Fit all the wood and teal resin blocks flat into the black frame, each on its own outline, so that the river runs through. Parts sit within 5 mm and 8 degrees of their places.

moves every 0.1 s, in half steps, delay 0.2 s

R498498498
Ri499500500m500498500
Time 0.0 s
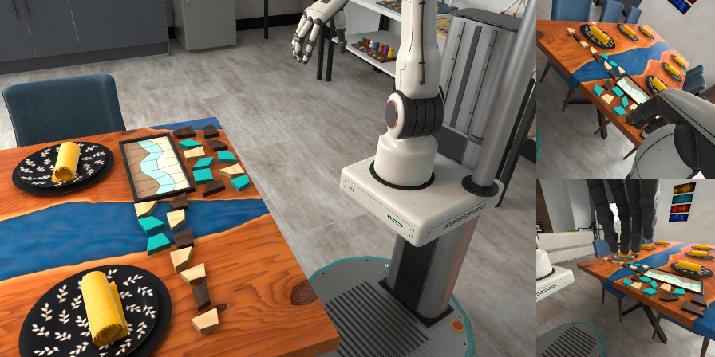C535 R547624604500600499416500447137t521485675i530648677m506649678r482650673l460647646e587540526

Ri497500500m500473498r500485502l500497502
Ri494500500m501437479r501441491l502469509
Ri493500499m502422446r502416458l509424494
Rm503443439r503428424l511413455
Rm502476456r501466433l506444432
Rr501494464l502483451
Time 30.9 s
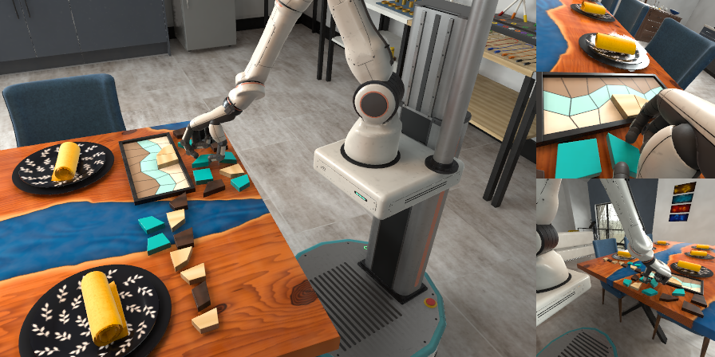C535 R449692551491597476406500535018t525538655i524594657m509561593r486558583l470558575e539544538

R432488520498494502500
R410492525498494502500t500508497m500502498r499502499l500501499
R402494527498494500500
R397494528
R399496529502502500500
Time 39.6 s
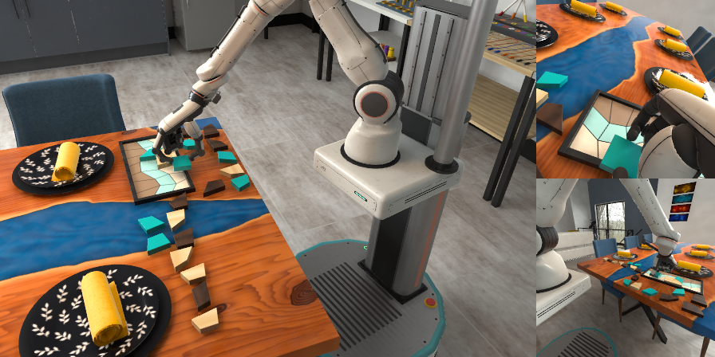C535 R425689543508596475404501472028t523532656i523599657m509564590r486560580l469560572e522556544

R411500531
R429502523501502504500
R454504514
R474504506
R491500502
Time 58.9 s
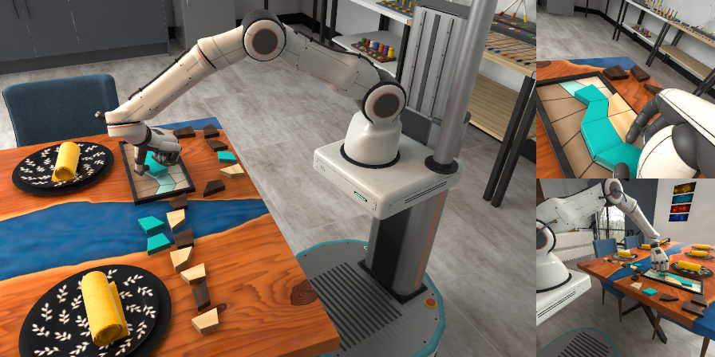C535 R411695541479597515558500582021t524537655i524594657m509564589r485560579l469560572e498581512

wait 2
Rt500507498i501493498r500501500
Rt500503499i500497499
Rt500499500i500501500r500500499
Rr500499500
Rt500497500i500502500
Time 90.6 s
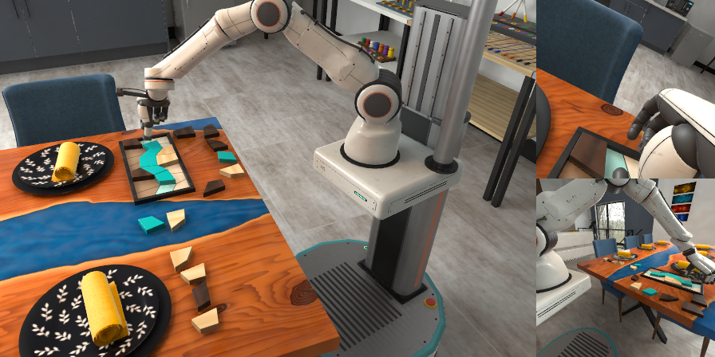C535 R399691591484599495468500595030t523531656i523602657m509562606r486557594l470556585e507570541

R590504545504494482500
R579506540505494485500
R561510530505496489500
R539516517502498492500
R521514509501498494500
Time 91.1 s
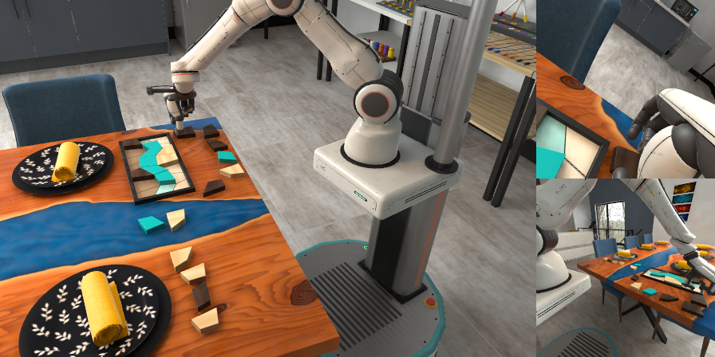C535 R422693603498600499463500593030t523531656i523602657m509562606r486557594l470556585e515563546

hold
hold
R500498498
hold
hold
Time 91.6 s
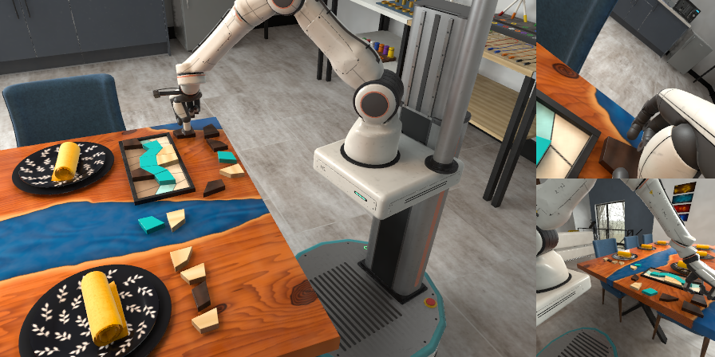C535 R424695604500600499462501593030t523531656i523602657m509562606r486557594l470556585e515563547

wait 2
R500502498
R500508498500502500500
R500514498
R500514500
R502508500
hold
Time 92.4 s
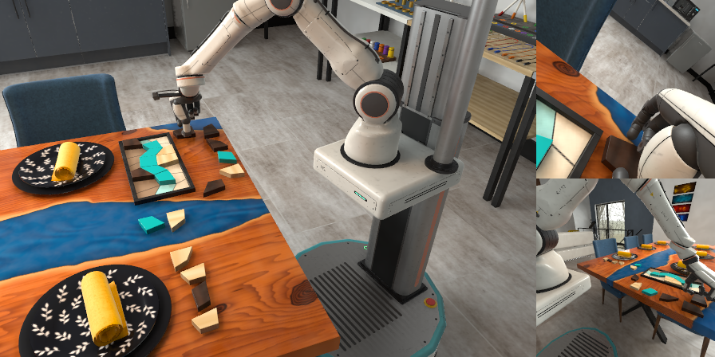C535 R424698604500600499463501593030t523531656i523602657m509562606r486557594l470556585e513565547

hold
R502498498
Rt501503499i501497499
Rt501505499i501495499
hold
Ri500495500
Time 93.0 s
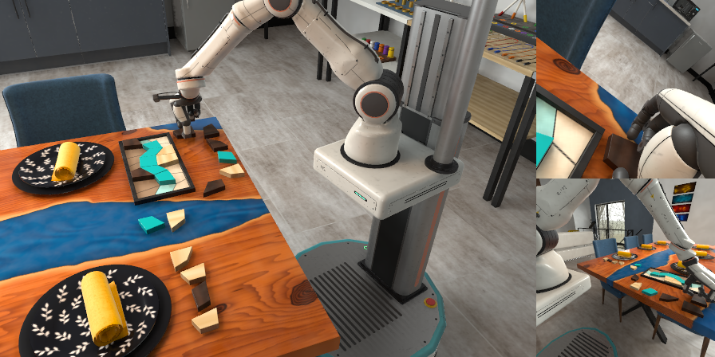C535 R424699604500600499463501593028t523533655i523601657m509562606r486557594l470556585e513565547

Rt500500501i500497499m500500499r500500499l500500499
Rt500503500i501495498m500500496r500500496l500500496
Rt500506498i501493496m500499495l501500496
R502494498t500507498i501493497m500500495r500500496l501501496
R502488498t500507497m500500495r500500496l501501496
R500476500m500500496r500500496
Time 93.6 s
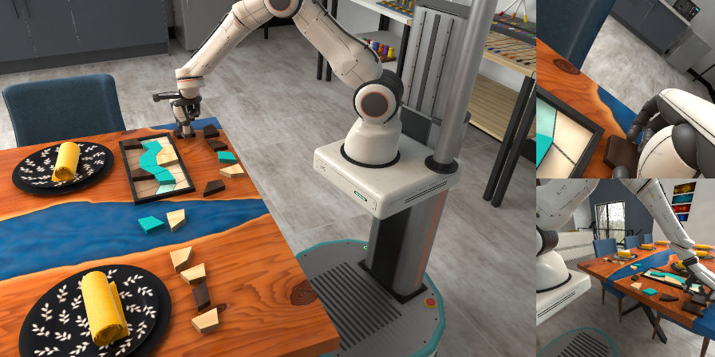C535 R424698604500600499463501593026t523533656i524598656m509562601r486557590l470556581e513565547

R500466498500498500500m500500496r500501496l500501497
R500464492500492500500m500500496r500501496l500501497
R500468484502482500500
R496476470503466503500m500500496r500501496l500501497
R496482456503450503500m500500496l500501497
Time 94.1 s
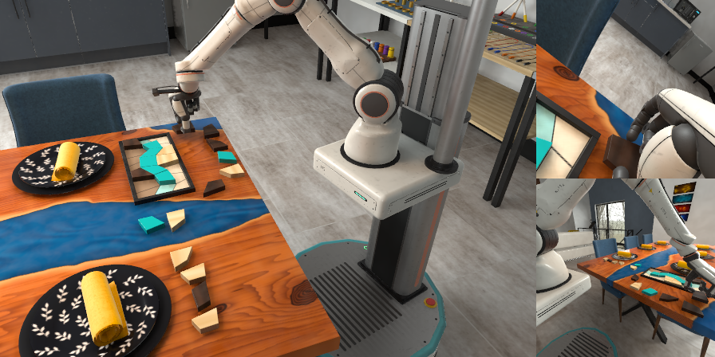C535 R424691602500600500457500590026t523533656i524598656m509562594r486558584l470558576e517561545

R494488445503440503500
R492492437505434503500m500501497r499502498l500501498
R490496434503436505500
R491496432499438504500
R493496433497442505500
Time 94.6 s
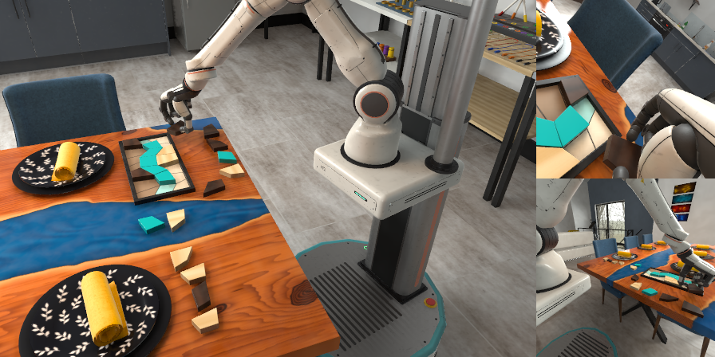C535 R421688588497600504416495555027t523533656i524598656m509563589r486560580l469560572e523555543

R492496435497442505500
R490498434499434504500
R488500434500430502500
R488500434502424502500
R487500431502416500500
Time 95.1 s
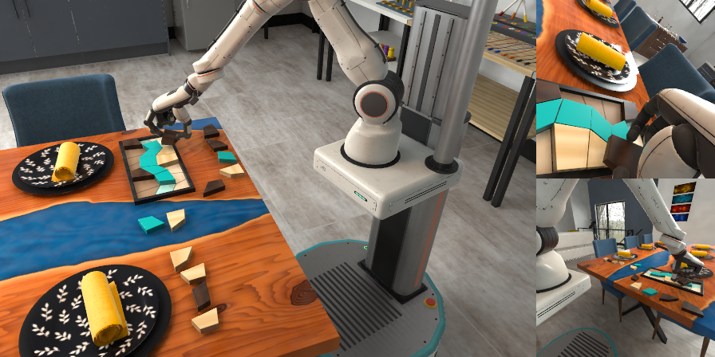C535 R418688572493600502400492505027t523533656i524598656m509563589r486560580l469560572e524555545

R486500433501412496500
R488502434501412494500
R488504434502414492500
R489504432502414492500
R489502432502416492500
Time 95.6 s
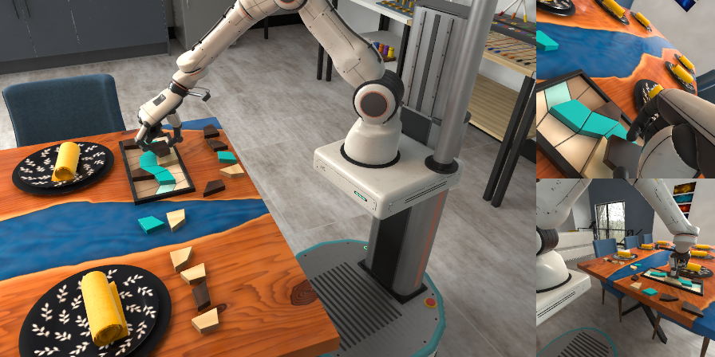C535 R414688553495600500427496432027t523533656i524598656m509563589r486560580l469560572e513565548

R489502430501416494500
R489504430501420494500
R491504432501424496500
R491506439500432498500
R493506447500442498500
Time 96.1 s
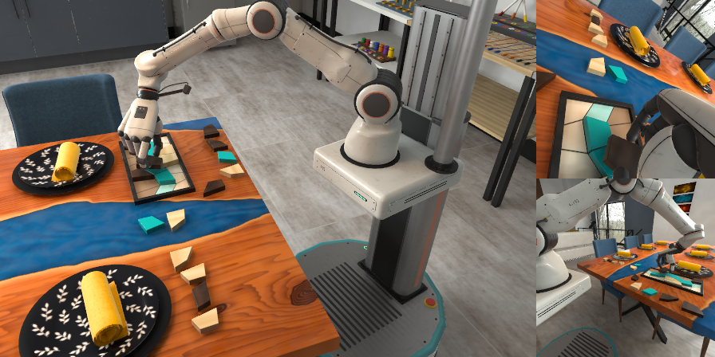C535 R411689533500600501503501400027t523533656i524598656m509563589r486560580l469560572e498585542

R496510462500458498500
R499512475498474498500
R500508490498488500500
hold
R502498498
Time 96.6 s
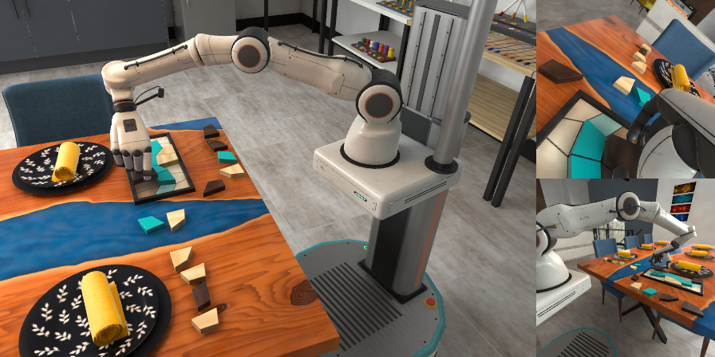C535 R409691525500600501537501407027t523533656i524598656m509563589r486560580l469560572e491600537

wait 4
R502496498
Rt501508497i501494499m500501500r500502499
hold
hold
hold
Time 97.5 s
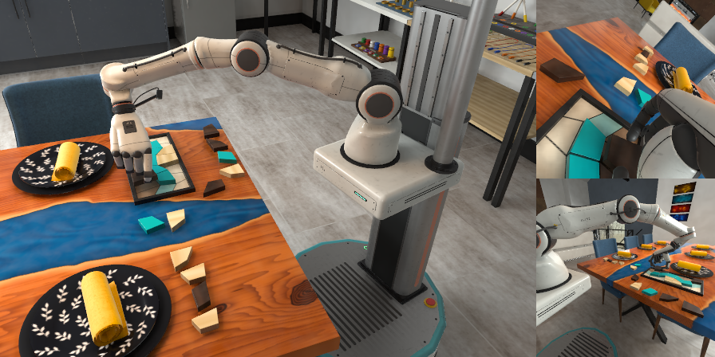C535 R409691524500600501537501407027t523533655i524599657m509564589r486561579l469560572e491600536

R504500499500502500500
R505504497
R504506499
R504508499
R504506501
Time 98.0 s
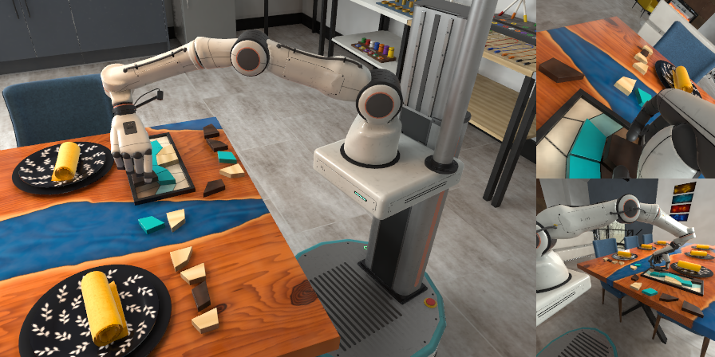C535 R409693524500600501537501407027t524534655i524599657m509564589r486561579l469560572e491600536

R504504501
hold
R504500499
R502502498
R502504500t500509497i501490497
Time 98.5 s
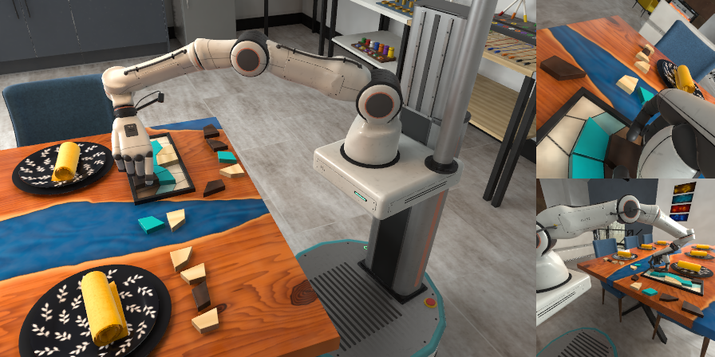C535 R410694524500600501537501407027t524534655i524599657m509564589r486561579l469560572e491600537

R502504500
R502502500
R502500500
hold
hold
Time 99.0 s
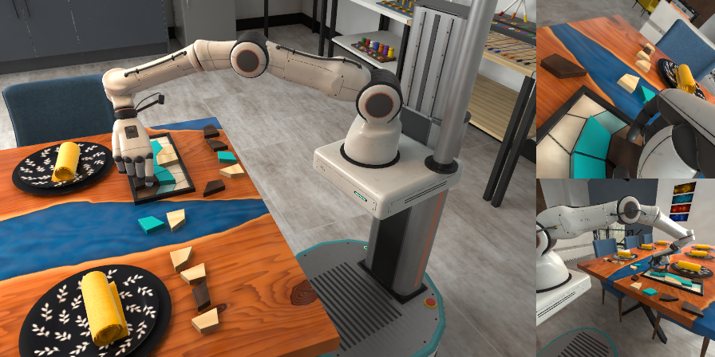C535 R410696525500600501537501407027t523534655i523599657m509564589r486561579l469560572e490601537

Rt500507498i501492497
Rt500503499i500497499
Rt500499500i500501500
hold
Rt500498500i500502500
Rt500497501i500504501m500499505r500498503l501498503
Rt500498501i500503500m500499508r500498505l500498505
R502490498i500501500m500499508r500497510l501497508
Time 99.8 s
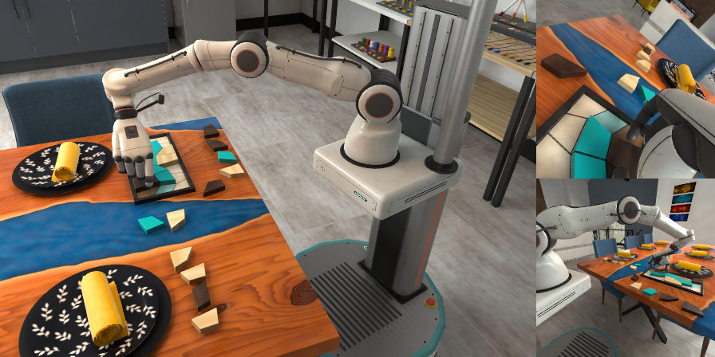C535 R410696525500600501537501407029t523532655i523600657m509564589r486561579l469560572e490601537

R504480499m500500509r500498508l501498507
R513476499500498498500m500499508r500499504l500500504
R525480497501498496500t500501500m500499507r500500503l500500502
R550488497504498493500r500500503l501500502
R575490494505496489500l501499503
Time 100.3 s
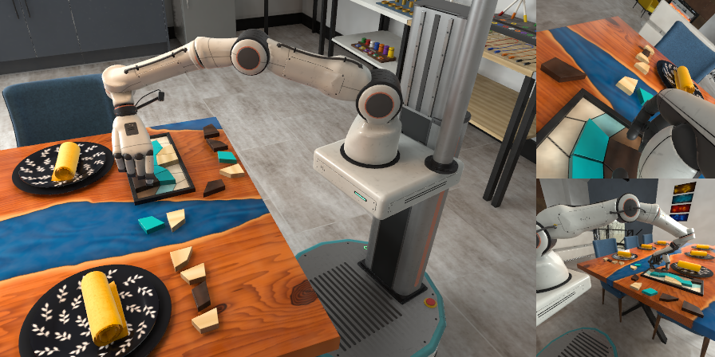C535 R412692524501600501538501407030t523531656i523602658m509562604r486558589l469557581e492597536

R598494491505494485500r500500503
R613498491506494483500r500499502
R617500490506494483500
R619502490506492483500
R608506492505492485500
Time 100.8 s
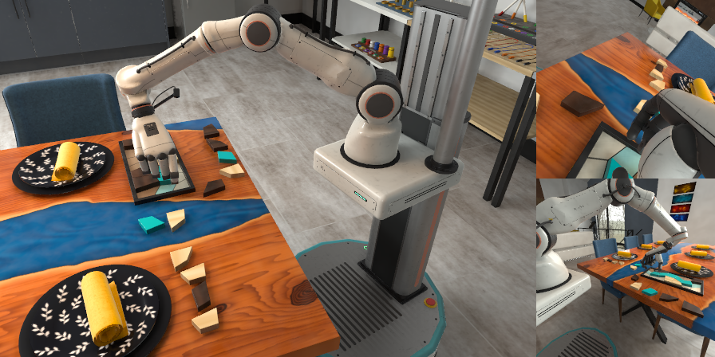C535 R435691523512599506541501409029t523531656i523602658m509562605r486557594l469556584e500577533

R596508493505494487500
R573512496505496489500
R546516496502498492500
R521512499
R508504500
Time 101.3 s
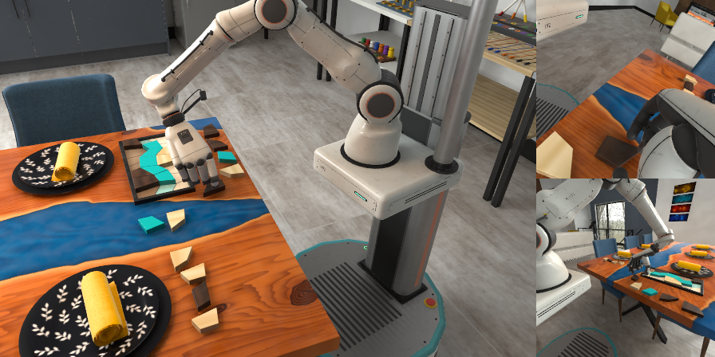C535 R461694521522597512547501412029t523531656i523602658m509562605r486557594l469556584e507567531

R504500501500500498500
hold
Rt500501499i500498499
R502500500t500501500
R502504500t500503500i500496499m500500498r500501498l501500499
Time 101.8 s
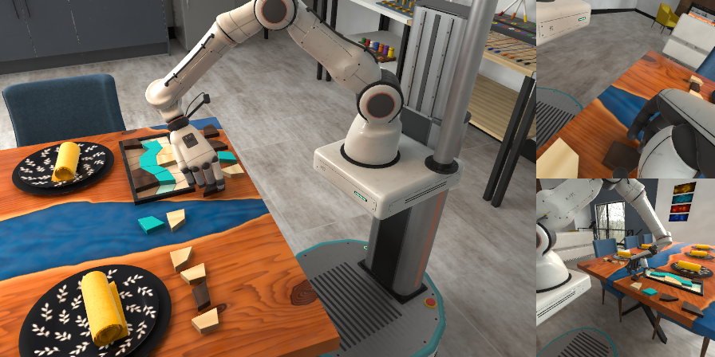C535 R462695522523597512547500412029t523532656i523602657m509562605r486557594l469556584e506568531

R502510500t500502499i500499499m500500501r499500500l501500501
R502514500t500502499i500498499m500500499r500500499l501500500
R502510498t500498499i500501500m500500501r500500501l500500501
Rt501500500
hold
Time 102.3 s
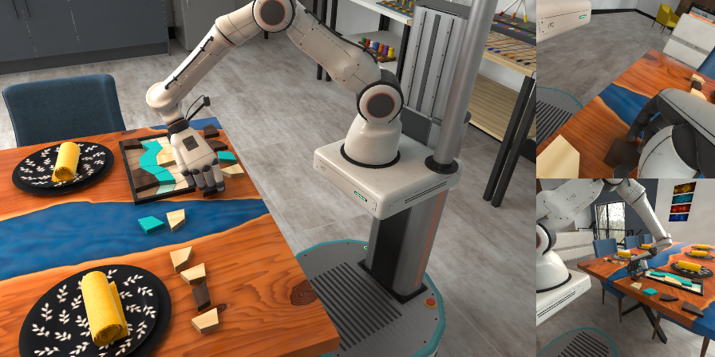C535 R462698521523596512547500412026t523533654i524599656m509562605r486557593l470556584e505569531

Rt500501500
R502498500t500503500i500498500
Rt500506500i500495500
hold
Ri500495500
Rt500499499i500499499
Rt500502498i501496498m500500498r500500498l500500498
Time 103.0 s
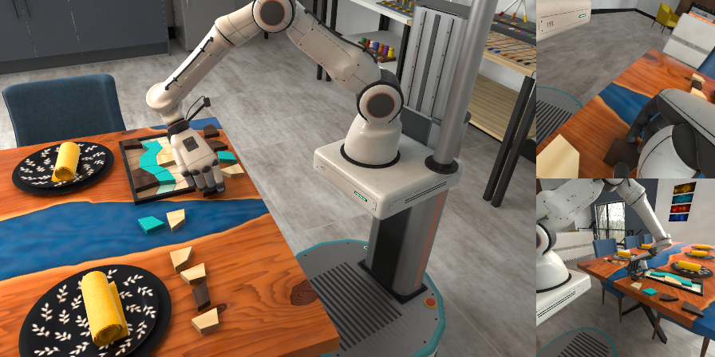C535 R462697521523597512547500412020t524538655i524596657m509562605r486557594l470556585e505569531

Rt500505498i501494497m500499495r500500496l501500496
Rt500507498i501493498r500500496l501501496
Rt501508498i501492498m500500495r500500496l501501496
R502494500m500500495r500500496l501501496
R502488500r500500496
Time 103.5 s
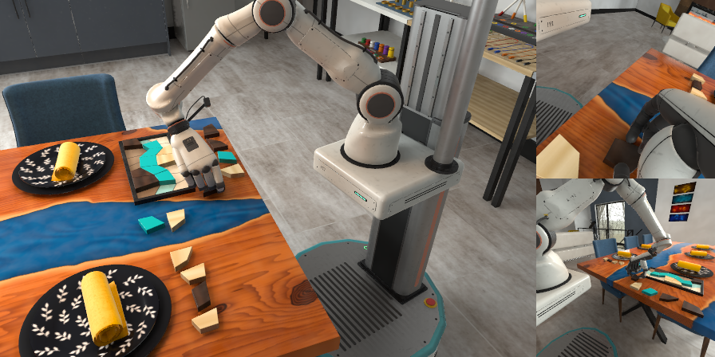C535 R462698521523597512547500412020t524537654i524595657m509561600r486557589l470556580e505569531

R502478500m500500496r500501496l500501497
R502470500m500500496r500501496l500501497
R498468500500506500500
R492474498498516500500m500501496r499501496l500501497
R482482498500536500500
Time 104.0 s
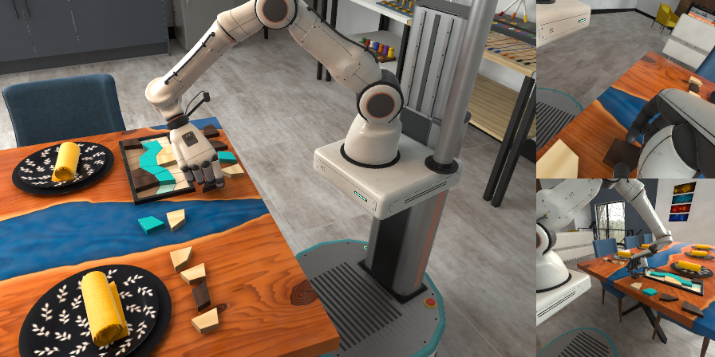C535 R462692521523597512545500411020t524537655i524595657m509561593r486558583l470558575e508566531

R471486500500554502500
R464490498500570502500m500502498r500502498l500501499
R460494497499580504500
R458494497497586503500
R457496499497588503500
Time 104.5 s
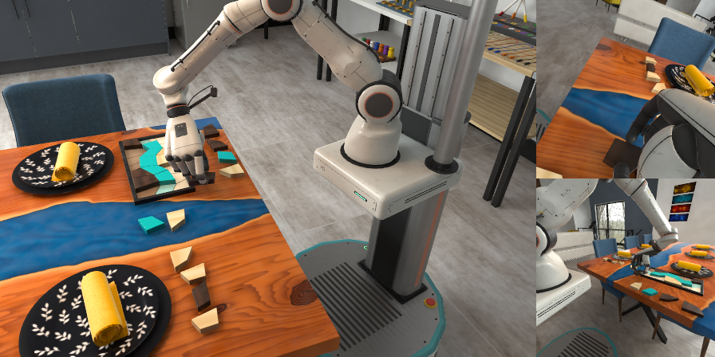C535 R452689520525597497485501401021t524537655i524595657m509564589r486560580l469560572e512562536

R455496498497590503500
R458496497498588502500
R460498495500586500500
R459498493502588498500
R459496493503586497500
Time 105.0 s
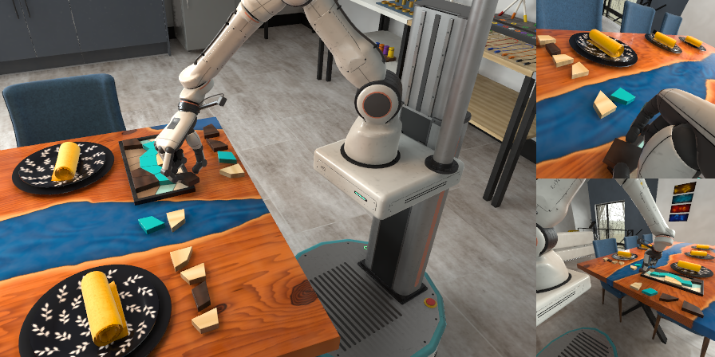C535 R440689517518596479422501438022t524537655i524595657m509564589r486560580l469560572e522554537

R461496493503584497500
R461496491505582497500
R461496489507578497500
R458494486506574499500
R458496484508572502500
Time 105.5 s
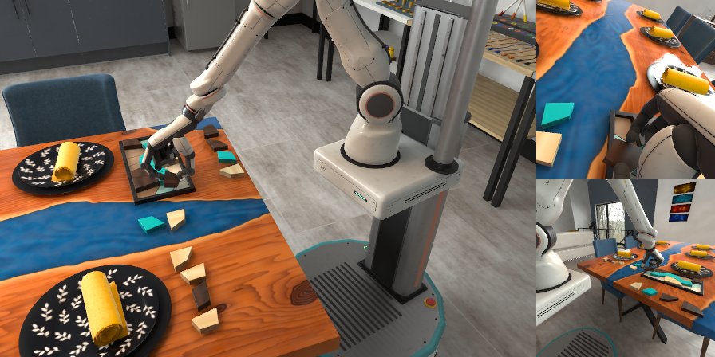C535 R427689515501596473402506518022t524537655i524595657m509564589r486560580l469560572e528549527

R458498484507574504500
R458498484505574507500
R460500487504572509500
R468504487505566507500
R476508488503552505500
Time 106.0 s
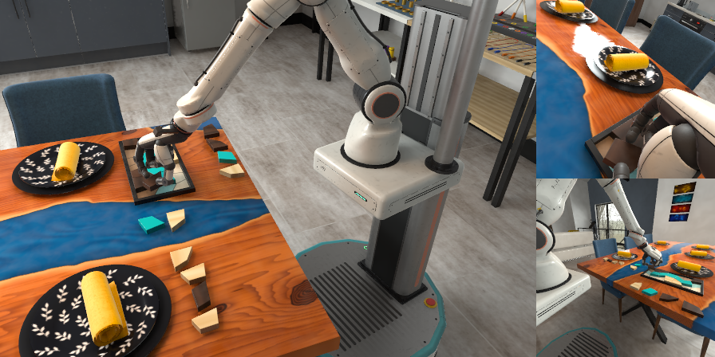C535 R415689513482597482435502576022t524537655i524595657m509564589r486560580l469560572e523552515

R488510491502532500500
R495508497502516500500
hold
R500498500500500500500
hold
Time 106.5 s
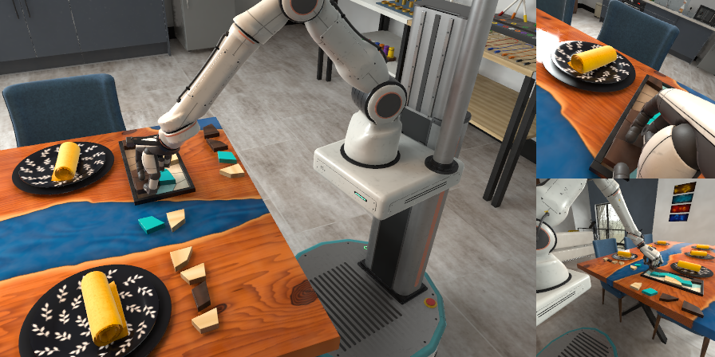C535 R411691511477597488453500588022t524537655i524595657m509564589r486560580l469560572e518557509

R502498500
hold
hold
hold
R500498502
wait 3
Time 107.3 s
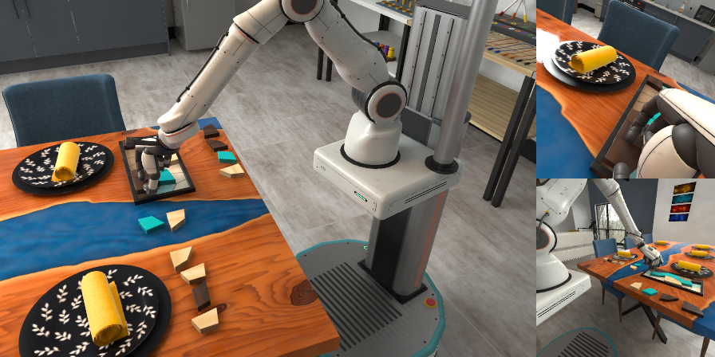C535 R411691512477597488453500588022t524537655i524595657m509564589r486560580l469560572e517557509

hold
R502500500
R502504500
R502508500
R502508500
R502506502
R501504504
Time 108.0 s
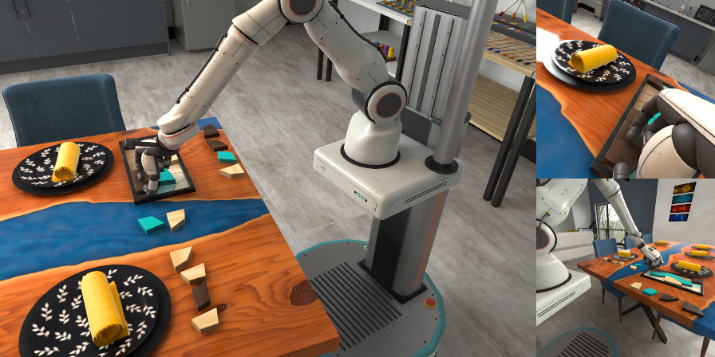C535 R411693512477597488453500588022t524537655i524595657m509564589r486560580l469560572e517558509

hold
R502502502
R502504500
R502504500
R500504500
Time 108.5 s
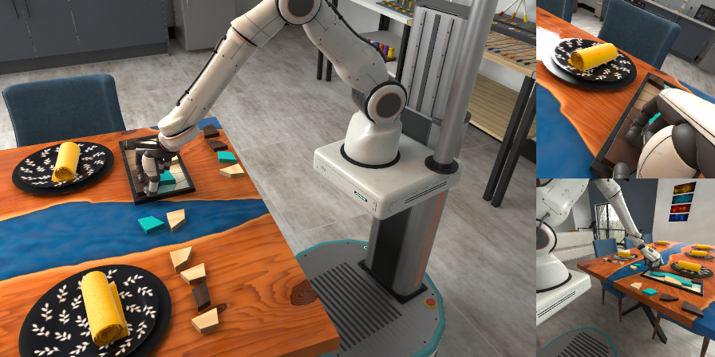C535 R411694512477597488453500588022t524537655i524595657m509564589r486560580l469560572e516559509

R500506500
hold
hold
hold
hold
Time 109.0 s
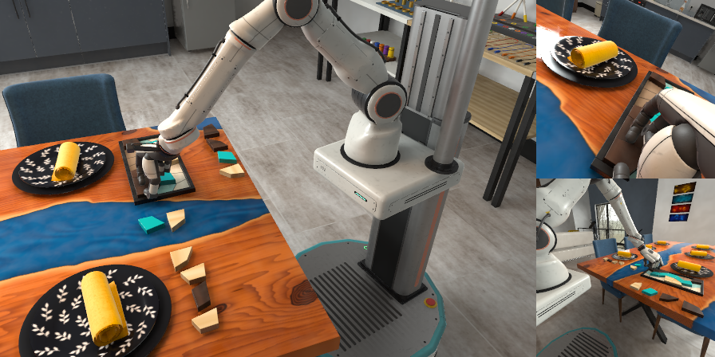C535 R411696512477597488453500588022t524537655i524595657m509564589r486560580l469560572e515560509

R502498500t500504499i501495498
Rt500501500i500499500
Rt500499500i500501500
Rt500498500i500502500
Rt500497500i500503500
Ri500503500m500499505r500498503l500499502
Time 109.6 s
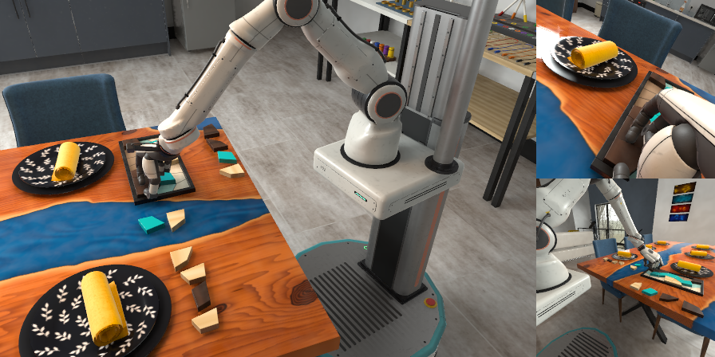C535 R411696512477597488453500588023t524536655i524596657m509564589r486560580l469560572e515560509

Rt500499500m500498510r500498509l501497507
Rm500497511l500498505
R502494500m500499510r500499505l501498507
R502484500m500500506r500500503l501499506
R505478495500498500500m500501504r500500503l501498504
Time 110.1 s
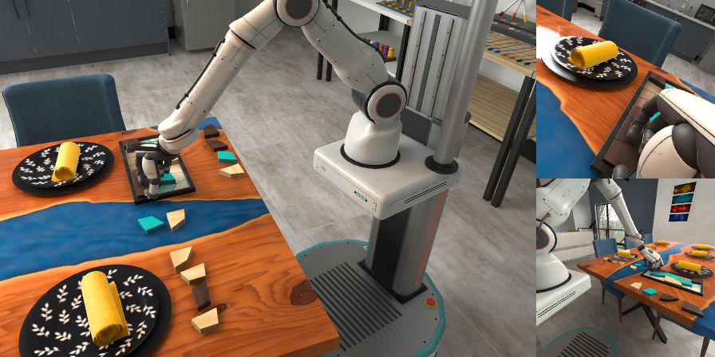C535 R411695512477597488453500588025t524534655i524599657m509561601r486558588l469557579e515559509

R512480484500494500500r500500503l500500502
R521486464500486498500r500500503l500500502
R534488440503476495500m500500501r500500503
R545492418506466493500
R553494401504460493500l501500500
